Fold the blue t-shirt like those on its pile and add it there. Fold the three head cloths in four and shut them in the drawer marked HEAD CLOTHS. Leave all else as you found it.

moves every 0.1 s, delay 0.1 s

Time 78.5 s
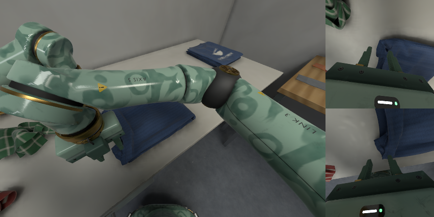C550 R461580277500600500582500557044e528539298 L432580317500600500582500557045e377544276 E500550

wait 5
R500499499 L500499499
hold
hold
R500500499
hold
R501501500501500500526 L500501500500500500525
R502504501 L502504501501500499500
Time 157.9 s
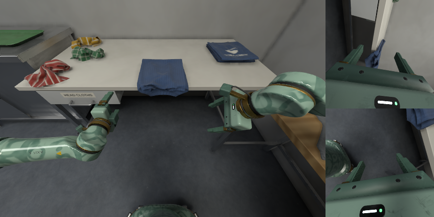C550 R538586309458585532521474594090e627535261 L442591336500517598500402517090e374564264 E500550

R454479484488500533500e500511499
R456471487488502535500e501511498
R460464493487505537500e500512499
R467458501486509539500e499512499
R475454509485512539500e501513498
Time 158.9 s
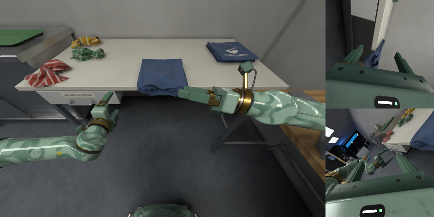C550 R512551316409498542532561573090e627547261 L442591336500517598500402517090e374564264 E500550

R522508535477524528500
R527518534477525524500e495514505
R531525531478525521500e495512505
R533531526480525518500e494512505
R534536520482525515500e494513504
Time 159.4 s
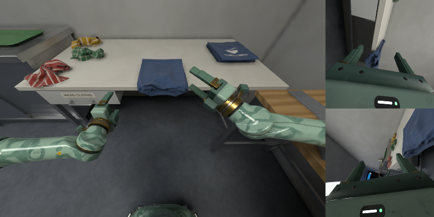C550 R525558333440487579517594528090e624555264 L442591336500517598500402517090e374564264 E500550

R533538514483524512500e494513504
R532539508485522509500e495513503
R530537504487521506500e495512503
R527533500488519504500e495510502
R524529496490516502500e496508501
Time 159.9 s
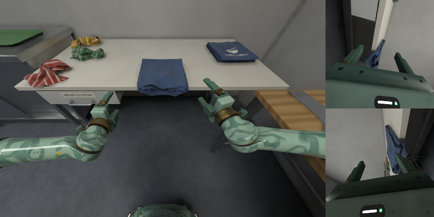C550 R542578339477504597504600497090e621560265 L442590336500517599500401517090e374564264 E500550

R521525494492514501500e497508501
R517521495493511501500e496506502
R512515495495509500500
R509510496497506500500
R506507497498504500500
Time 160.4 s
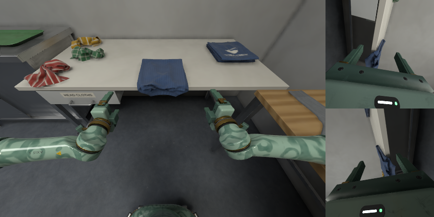C550 R551589337497516599500599484090e620564265 L442591336500517599500401517090e374564264 E500550

hold
hold
hold
R492501503 L507501503
R483503508501500500500 L516503508501499500500
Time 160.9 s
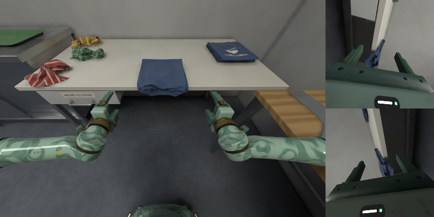C550 R552591336500517599500599483090e619565266 L442591336500517599500401517090e375565265 E500550

R473506513502500500500e476515523 L525506514502499500500
R466508516503500500500e469517526 L532507517503500500500
R463508518503500500500e465518525 L535508517503500500500
R462507517503500500500e464518522 L535507517503500500500
R462508517503500500500e463516520 L535508517503500500500
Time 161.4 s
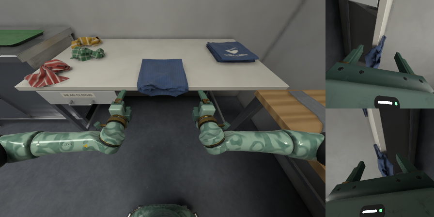C550 R536595345500513599500599487090e603574278 L457595345499513599500401513090e390575277 E500550

R464508517503500499500e464513518 L534508517
R470506514 L528506514502500500500
R478504510501499500500 L520504510
R489501505 L511502504501501500500
hold
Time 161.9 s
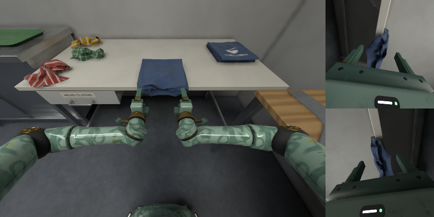C550 R520598352500509600500600491090e589579284 L472598352499509600500400509090e403580283 E500550

R500499499
L500499500
R500500500500500500520 L500499501500500500520
R500499504 L500499504
R501499509 L501499509
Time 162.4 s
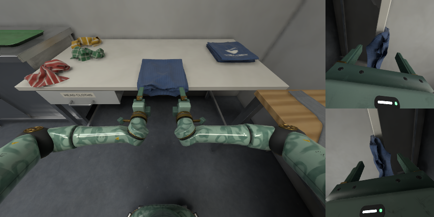C550 R520598353500509600500600491110e589579285 L472598353499509600500400509110e403579283 E500550

R501499516501500500500 L501499516
R501499520 L501499520e505490509
R501499522 L500499522e505489510
R501499522 L501498522500501499500
R501500522e494491509 L501498522
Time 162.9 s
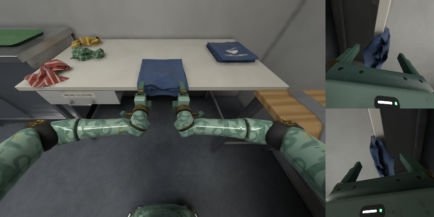C550 R521598364500508600500600492110e587575288 L473598364500509600500400509110e406575287 E500550

R501498521e493491508 L500499522
R500498517e494493506 L500499517
R500498512e495495504 L501499511
R500500506e498498502 L500499506
Re499500501
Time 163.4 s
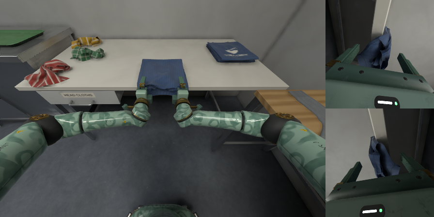C550 R521598372500508600500600492110e584572291 L473598372500509600500400509110e409573290 E500550

R500499499
hold
hold
hold
R500499499500500500460 L500499499500500500460
R500499499500500500460 L500499499500500500460
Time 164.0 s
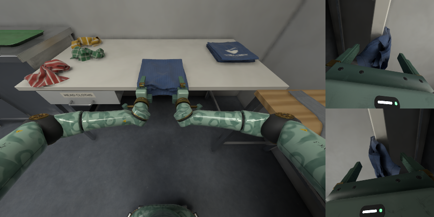C550 R521598372500508600500600492105e585572291 L473597372500509600500400509108e409573290 E500550

R500499500500500500460 L500499499500500500460
R500500500500500500460 L500500500500500500460
R500499499500500500460 L500500500500500500460
R500499499500500500490 L500499499500500500490
R500500500500500500492 L500499499500500500492
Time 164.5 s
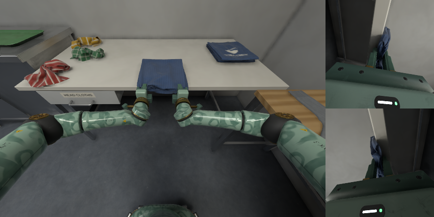C550 R521597372500508600500600492016e585572291 L473597372500509600500400509016e409573290 E500550

R500500500500500500490 L500500499500500500492
R500500499500500500490 L500500499500500500492
R500501499500500500495
R500501499500500500494
L500500500500500500495
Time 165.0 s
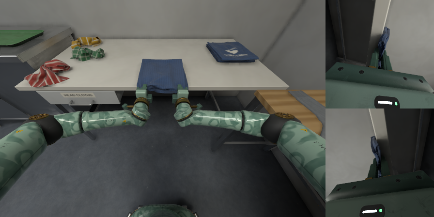C550 R521597372500508600500600492008e584572291 L473597372500509600500400509009e409573290 E500550

R500501499 L500500500500500500495
hold
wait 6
R500494499498500500500 L500493500498500500500
R500487500496500500500 L500485500497500500500
R500477500495500500500 L500476500496500501500
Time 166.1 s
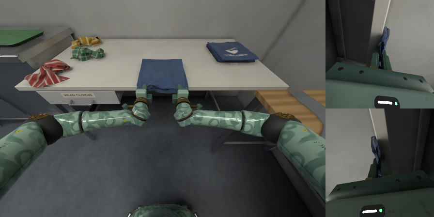C550 R521596372500510600500600490008e585571291 L473596372500511599499401511008e408571290 E500550

R500469500494500500500e506481506 L500469500495499501500e495482506
R500465500494500500500e505478507 L501466500494499500500e496479507
R500466500494500500500e504479506 L501465500494500500500
R500467500493500500500e503481506 L500466500494500500500
R500466499493500500500e502481505 L499465499494500500500
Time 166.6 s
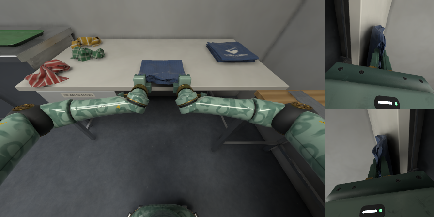C550 R521580372500521598500598479008e588561294 L473580372500520598500402520008e406561294 E500550

R500466498494500500500e501481505 L500466498494500500500
R500466497495500500500e501480505 L501465497494500500500
R501467496495501500500e499481505 L501467496494500500500
R501466495495501500500e500481504 L501466495494500500500
R501466493495500500500e500480503 L501466494495500500500
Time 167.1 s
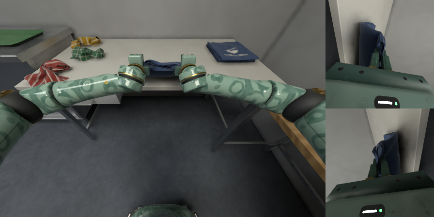C550 R521562371501531595500595469008e589550296 L473562371500531595500405531008e405551296 E500550

R501466492494500500500 L502467493495500500500
R502466492494500500500 L503467492494500500500
R502467491494500500500 L502467490494500501500
R503468490495500500500 L502467490495499500500
R503467489495499500500 L504467489495499500500
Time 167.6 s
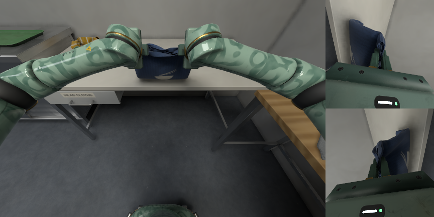C550 R522544367500541591500591459008e589540297 L474544367500540592501408540008e408541298 E500550

R505468489496498500500 L506468488495498500500
R507469488496498500500 L506469486496497500500
R508470487496498500500 L508470484496498500500
R509470487496498500500 L509471483496498500500e513471501
R510472486496498500500 L510472481496498500500
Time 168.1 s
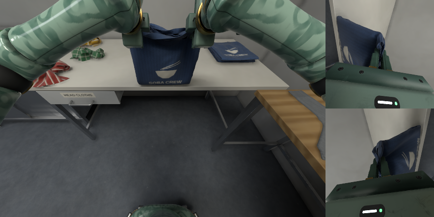C550 R525528361497548588502588452008e591529296 L477528360497547588499412547008e414528300 E500550

R511474485497498500500 L512473480497498500500
R512475483497498500500 L512475479496497500500
R514477483496498500500 L514478477496497500500
R516481482496497500500 L516480475496497500500
R518484481497496499500 L517484475497496500500
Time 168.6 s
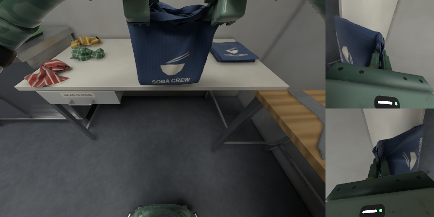C550 R532515353494553584504585447008e597521291 L484515349493553585496415553008e422511297 E500550

R519487482498495499500 L520487475498495500500
R520488483498495500500 L522488475498495500500
R522490484498495500500 L523490476498495499500
R523491485499495500500 L524491477499495499500
R524492486499495500500 L525492477499495500500
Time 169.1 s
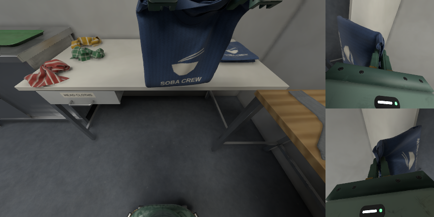C550 R543509344486556582509583445008e608520283 L495509336486556582490417555008e435494290 E500550

R524494486499495500500 L526493478499495500500
R525495487499495500500 L527495478499496500500
R525495488499496500500 L527495479499496500500e532487484
R525496488499496500500 L527496479499496500500
R524497488499496499500 L527498480499496499500
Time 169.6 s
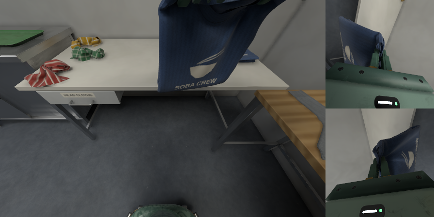C550 R556506337479557580514582445008e618524273 L509506325478557579486418555008e452484280 E500550

R521499490499497499500 L522499483500497499500
R515499493500498500500 L515499488
R507499496500499500500 L507499494500499500500
hold
hold
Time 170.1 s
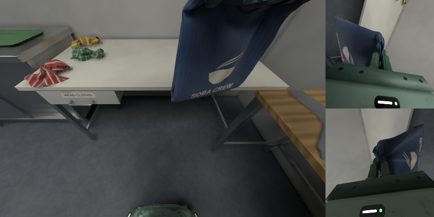C550 R564506333476557578517582445008e622526268 L518506319475557578484418555008e460482275 E500550

hold
hold
hold
L500499499
hold
